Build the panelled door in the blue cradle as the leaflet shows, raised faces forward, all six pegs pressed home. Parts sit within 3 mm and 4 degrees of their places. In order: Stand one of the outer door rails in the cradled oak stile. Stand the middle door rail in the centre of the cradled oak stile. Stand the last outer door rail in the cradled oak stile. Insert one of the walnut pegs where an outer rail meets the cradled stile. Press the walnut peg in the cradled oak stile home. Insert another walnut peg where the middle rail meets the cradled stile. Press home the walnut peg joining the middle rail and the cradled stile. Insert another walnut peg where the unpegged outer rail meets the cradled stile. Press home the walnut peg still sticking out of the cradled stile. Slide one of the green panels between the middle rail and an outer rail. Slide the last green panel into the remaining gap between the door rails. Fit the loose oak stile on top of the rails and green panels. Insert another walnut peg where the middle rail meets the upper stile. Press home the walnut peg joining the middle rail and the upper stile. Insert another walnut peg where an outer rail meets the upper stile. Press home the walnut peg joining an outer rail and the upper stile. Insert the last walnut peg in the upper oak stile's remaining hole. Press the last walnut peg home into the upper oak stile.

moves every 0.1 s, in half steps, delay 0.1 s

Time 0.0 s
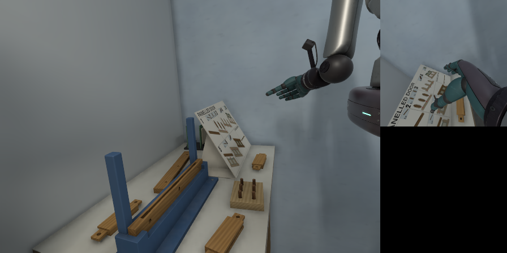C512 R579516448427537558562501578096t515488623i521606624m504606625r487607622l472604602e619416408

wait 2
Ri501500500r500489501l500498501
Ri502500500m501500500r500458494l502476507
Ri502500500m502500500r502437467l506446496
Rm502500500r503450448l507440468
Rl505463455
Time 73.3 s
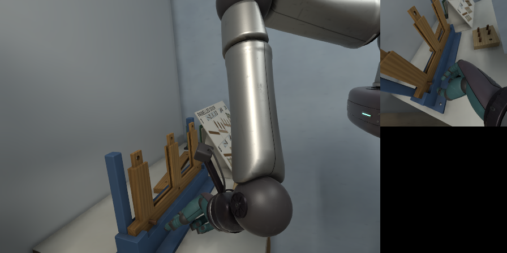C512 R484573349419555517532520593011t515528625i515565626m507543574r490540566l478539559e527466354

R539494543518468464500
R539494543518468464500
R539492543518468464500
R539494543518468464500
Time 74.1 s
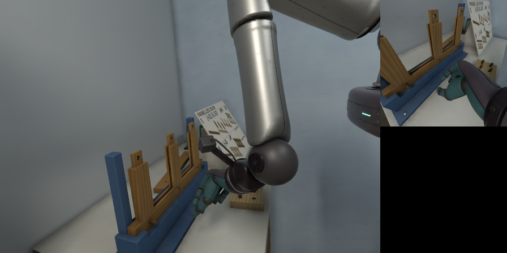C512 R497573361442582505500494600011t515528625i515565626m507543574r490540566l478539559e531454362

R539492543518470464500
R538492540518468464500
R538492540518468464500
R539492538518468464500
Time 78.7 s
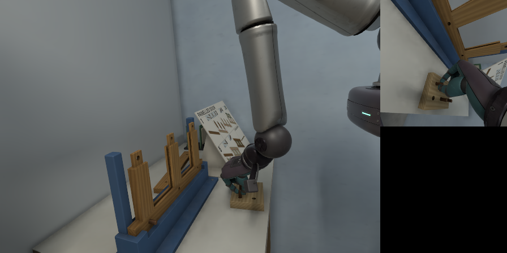C512 R529583391526589539417500556000t515536625i516556626m507544568r490540560l479540554e533449366

Rm500501498r500501498l500501499
hold
R502498501
R502486501m500500499r500502499l500501499
R502470501499500502500
R497460497500506511500
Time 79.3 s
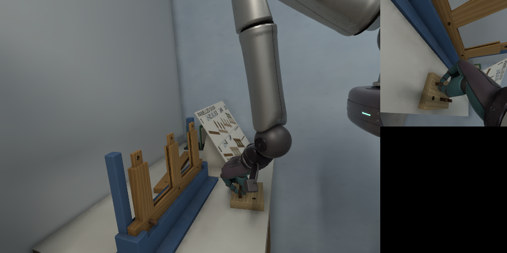C512 R529583391526589539417500556000t515536625i516556626m507545565r490541558l478541553e534448366

R490460492501514520500
R483468487501522530500
R478474485501526537500
R472480483500528540500
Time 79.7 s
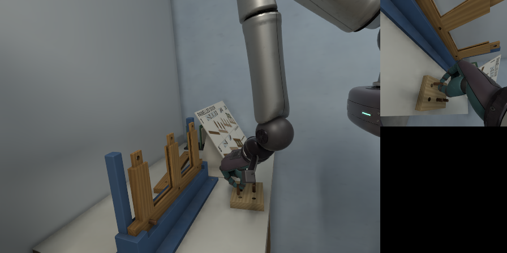C512 R527577390519591537422491562000t515536625i516556626m507545565r490543557l478542552e536444364

R472484483501528543500
R471486480501528543500
R473488481501526543500
R472490483498526544500
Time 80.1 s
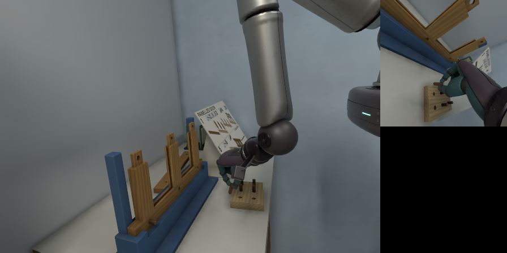C512 R521574387503593536436474572000t515536625i516556626m507545565r490543557l478542552e534446362

R472492483498526544500
R473494486497526546500
R475496486500524545500
R475496488499524547500
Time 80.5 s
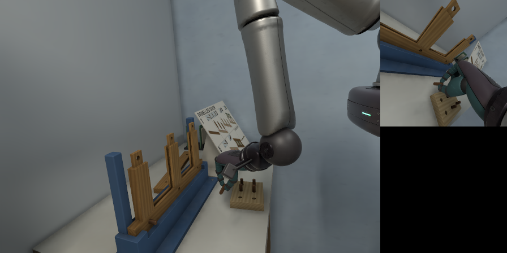C512 R516573384486592536455462580000t515536625i516556626m507545565r490543557l478542552e532451359

R477498487499522547500
R476498489497522546500
R478500491497520546500
R477500493497520546500
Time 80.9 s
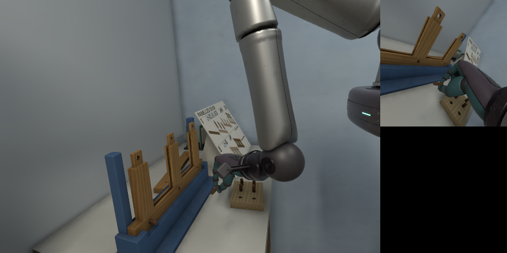C512 R512573382470588538473454585000t515536625i516556626m507545565r490543557l478542552e530455357

R477502493499520549500
R477502493497520548500
R479502494497520548500
R478502496497518548500
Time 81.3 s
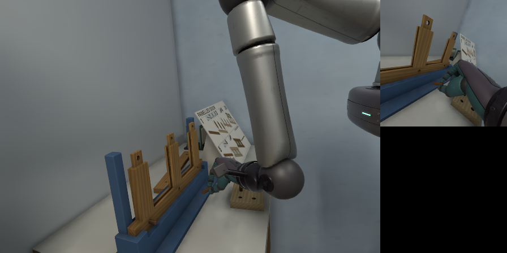C512 R507573381453578541495451587000t515536625i516556626m507545565r490543557l478542552e528462355

R478504496497518548500
R477506498497518548500
R477506500497518548500
R478508502497516548500
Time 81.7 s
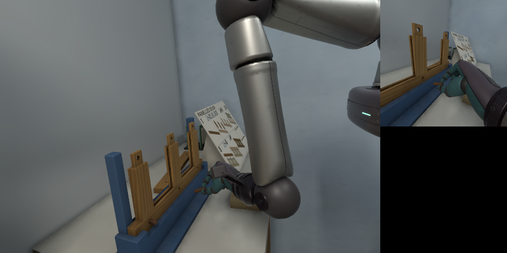C512 R502573381439565546516454587000t515536625i516556626m507545565r490543557l478542552e526469353

R475508503497516548500
R469510508496514544500
R465512513497512535500
R472510513
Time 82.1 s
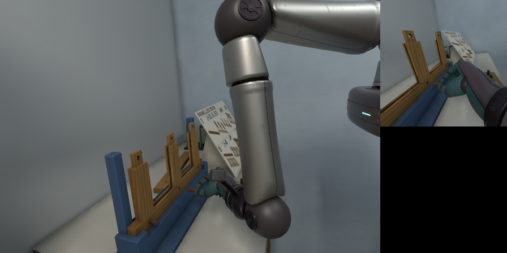C512 R498573381429549551535462586000t515536625i516556626m507545565r490543557l478542552e525477352

hold
R496500505500500504500
hold
hold
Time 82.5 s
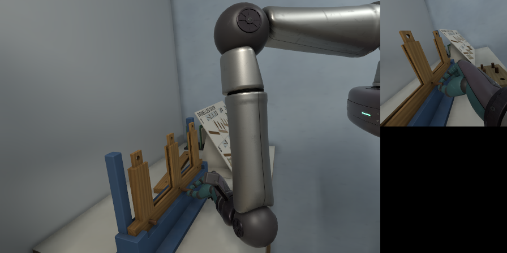C512 R494575383426542553541466585000t515536625i516556626m507545565r490543557l478542552e525480352

hold
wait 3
R502498501499498497500
R501498503
R499498504497498497500
